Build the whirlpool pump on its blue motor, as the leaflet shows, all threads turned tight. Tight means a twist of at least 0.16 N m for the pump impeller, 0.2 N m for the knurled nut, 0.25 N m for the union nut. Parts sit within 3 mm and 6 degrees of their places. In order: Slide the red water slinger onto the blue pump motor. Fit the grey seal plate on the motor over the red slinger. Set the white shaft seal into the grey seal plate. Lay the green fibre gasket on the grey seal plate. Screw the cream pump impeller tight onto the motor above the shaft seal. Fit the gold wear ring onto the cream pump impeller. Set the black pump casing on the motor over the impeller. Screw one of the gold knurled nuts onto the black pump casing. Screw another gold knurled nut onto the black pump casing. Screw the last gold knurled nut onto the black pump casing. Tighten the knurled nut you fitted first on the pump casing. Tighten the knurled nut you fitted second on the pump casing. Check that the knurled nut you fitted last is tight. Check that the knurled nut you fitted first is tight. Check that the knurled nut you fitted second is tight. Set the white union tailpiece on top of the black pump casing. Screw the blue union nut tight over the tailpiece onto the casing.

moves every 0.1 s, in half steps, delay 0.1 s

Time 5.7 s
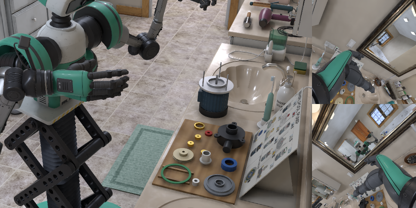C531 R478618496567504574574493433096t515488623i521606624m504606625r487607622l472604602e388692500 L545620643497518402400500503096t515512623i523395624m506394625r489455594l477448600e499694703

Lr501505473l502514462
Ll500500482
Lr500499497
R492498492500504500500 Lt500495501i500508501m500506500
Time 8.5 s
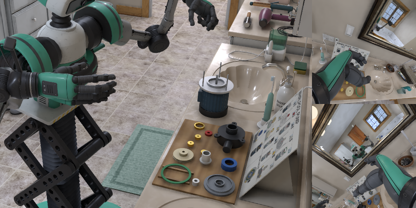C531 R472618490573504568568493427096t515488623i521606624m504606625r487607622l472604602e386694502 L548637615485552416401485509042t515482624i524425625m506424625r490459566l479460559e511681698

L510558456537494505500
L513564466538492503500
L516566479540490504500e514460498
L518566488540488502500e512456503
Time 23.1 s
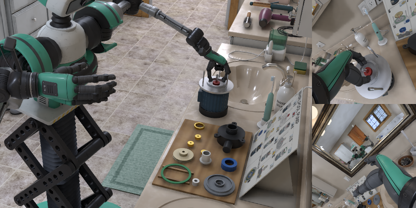C531 R472618490573504568568493427096t515488623i521606624m504606625r487607622l472604602e386694502 L580722690506600499400506495042t515482625i524425626m507424626r490460566l479461559e480652727

L499414473
L497418448e510510498
L496444420502498501500
L495474402
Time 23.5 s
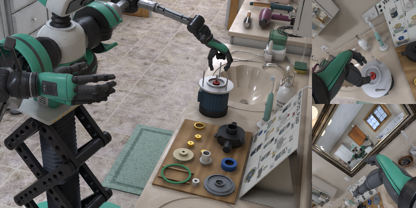C531 R472618490573504568568493427096t515488623i521606624m504606625r487607622l472604602e386694502 L579706684506600499400506495044t515483625i524424626m507423626r490460566l479461559e479651728

L493502392
L492512389500498500500
L491520391
L492526394500498500500
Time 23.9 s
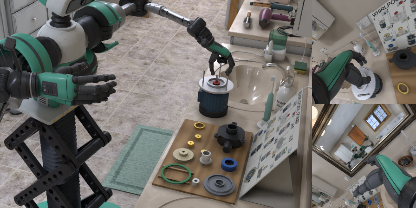C531 R472618490573504568568493427096t515488623i521606624m504606625r487607622l472604602e386694502 L578704663505600499400505493044t515483625i524424626m507423626r490460566l479461559e490653723

L492532394
L492536394500498500500
L491538396
L491536396500498500500
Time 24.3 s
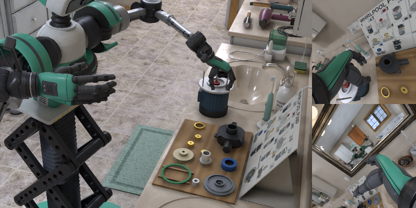C531 R472618490573504568568493427096t515488623i521606624m504606625r487607622l472604602e386693502 L577710642505600500400505492044t515483625i524424626m507423626r490460566l479461559e504657713

L493536396
L493536396e558520418
L493536396500498500500e551522413
L493534396e546526406
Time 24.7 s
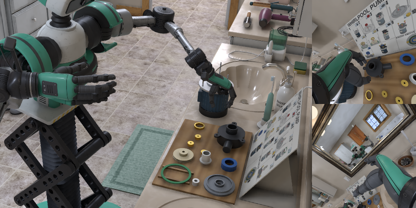C531 R472618490573504568568493427096t515488623i521606624m504606625r487607622l472604602e386694502 L575718620504600500401504491044t515483625i524424626m507423626r490460566l479461559e517662698

L491536396e537526405
L491538396500498500500e532526403
L491534396e524524401
L491536396e516526398
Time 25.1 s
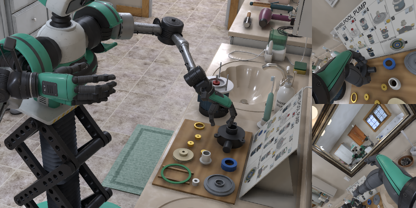C531 R472618490573504568568493427096t515488623i521606624m504606625r487607622l472604602e386694502 L574725599504600500401504489044t515483625i524424626m507423626r490460566l479461559e525667679

L493534396e508524397
L493538396500498500500e500524395
L493536396e491522391
L492538398e482520392
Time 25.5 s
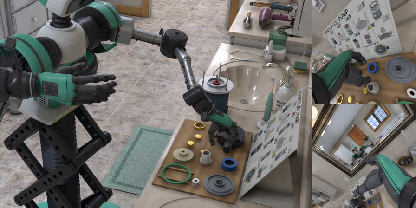C531 R472618490573504568568493427096t515488623i521606624m504606625r487607622l472604602e386694502 L572733578503600500401503488044t515483625i524424626m507423626r490460566l479461559e527672657

L493542407499498497500
L493550421
L497550453
L500544480
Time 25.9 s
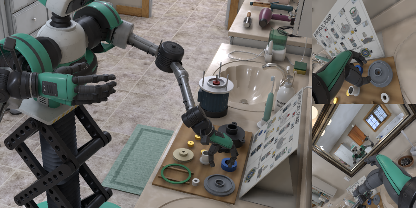C531 R472618489573504568568493427096t515488623i521606624m504606625r487607622l472604602e386694502 L570742559503600501401503487044t515483625i524424626m507423626r490460566l479461559e522677636

L503526499
L501510503
hold
hold
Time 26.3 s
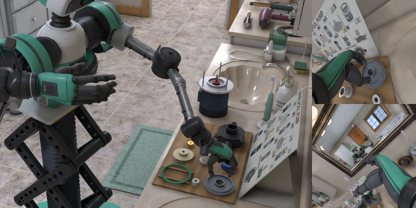C531 R472618490573504568568493427096t515488623i521606624m504606625r487607622l472604602e386694502 L571748556504600500401504487044t515483625i524424626m507423626r490460566l479461559e520680632

L498514499499500502500
L499530497498498504500
L498538499
L500536500
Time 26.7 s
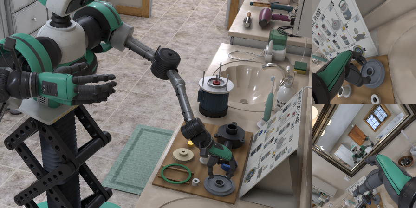C531 R472618490573504568568493427096t515488623i521606624m504606625r487607622l472604602e386694502 L570751556502600500401502486044t515483625i524424626m507423626r490460566l479461559e519681632

L500528500500500500500
L498520499
L500510500
hold
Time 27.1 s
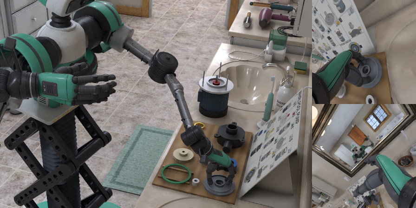C531 R472618490573504568568493427096t515488623i521606624m504606625r487607622l472604602e386694502 L570757556502600500401502486044t515483625i524424626m507423626r490460566l479461559e516684629

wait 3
L500502500
hold
hold
Lt500493500i500506500m500506500
hold
Li500506500m500506500
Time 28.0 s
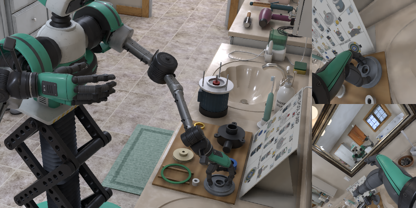C531 R472618490573504568568493427096t515488623i521606624m504606625r487607622l472604602e386694502 L570757556502600500401502486043t515483625i524425626m507425626r490460566l479461559e516684629

L502504501t500494500i500506500m500501500
Lt500495500i499501500
Lt500495499
L499504502t500494499
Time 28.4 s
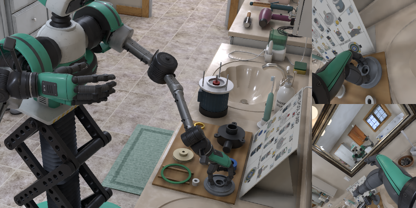C531 R472618490573504568568493427096t515488623i521606624m504606625r487607622l472604602e386694502 L570757556502600500401502486033t514476625i524430626m507428626r490460566l479461559e516684629

Lt501494499
Lt501500500i500503499m499503499
Lt501494499i500506499m499506498r500499499
Lt501487497i499509498m499509497r500500497l500500498
Lt502483495i499510498m500509497
L500498500r500500497l501500497
L499488502t501483496r500500497
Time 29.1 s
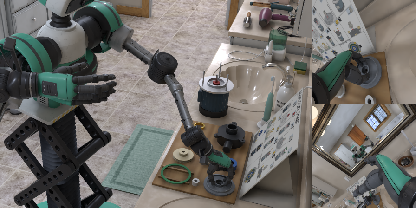C531 R472618490573504568568493427096t515488623i521606624m504606625r487607622l472604602e386694502 L570758556502600500401502486027t515473624i524432625m506429625r490460563l479461557e516684629

L500470500t501484496r500500497l501499497e512482507
L500452500t500486496i499507498m500507498r500500497
L500446500t501488497i499506498r500500497l500500498
L500450500t501486496i499507498l500500498
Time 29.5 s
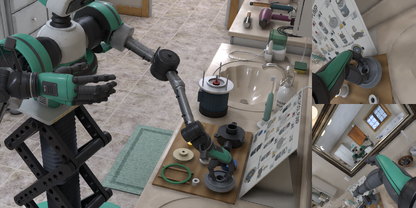C531 R472618490573504568568493427096t515488623i521606624m504606625r487607622l472604602e386694502 L570750556502600499401502486027t514473624i524432625m506429625r491460559l479460554e519680632

L502466501t502484496m500508498r499499498
L500482500t502483495i498508498l500499498
hold
Lr500499499l500499499
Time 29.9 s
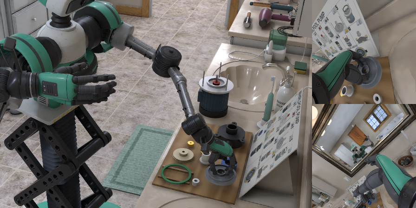C531 R472618490573504568568493427096t515488623i521606624m504606625r487607622l472604602e386694502 L570745556502600500401502486027t514473624i524432625m506429626r490459557l479460552e520679633

hold
L499488502
L500468504m500509497r500499499l500499499
L502448525
L504442556e529472568
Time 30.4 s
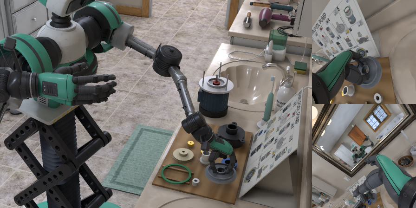C531 R472618489573504568568493427096t515488623i521606624m504606625r487607622l472604602e386694502 L570743556502600500401502486027t514473624i524432625m506429626r490459557l478459551e521678634

L506446586502502501500e531470592
L508452602
L508456606501502503500
L505458607501502503500
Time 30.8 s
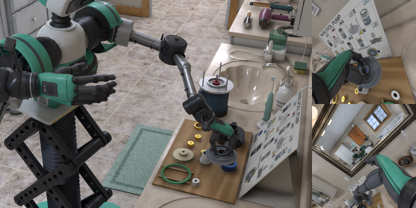C531 R472618490573504568568493427096t515488623i521606624m504606625r487607622l472604602e386694502 L572731573503600500401502487027t515473624i524432625m506429625r490458556l478458551e527672656

L505456607
L507456608502502501500e492470603
L508456606501502503500e484468602
L508458606501502503500e476470599
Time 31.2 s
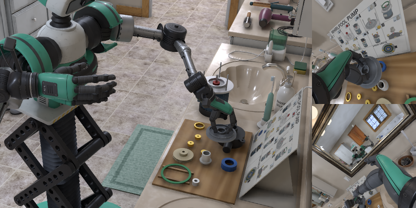C531 R472618490573504568568493427096t515488623i521606624m504606625r487607622l472604602e386694502 L573723592502600500401502488027t515473624i524432625m506429625r490458556l478458551e526668672

L507458608
L507458608502502501500
L508454606
L506456605501502503500
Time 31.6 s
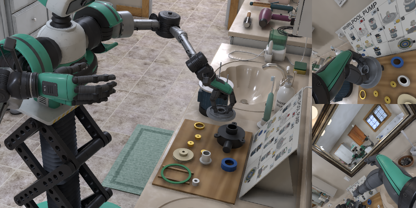C531 R472618490573504568568493427096t515488623i521606624m504606625r487607622l472604602e386694502 L574714614502600500401502489027t515473624i524432625m506429625r490458556l478458551e520663692

L507456604501502503500
L509458604502502501500
L508460606502502501500
L507464608
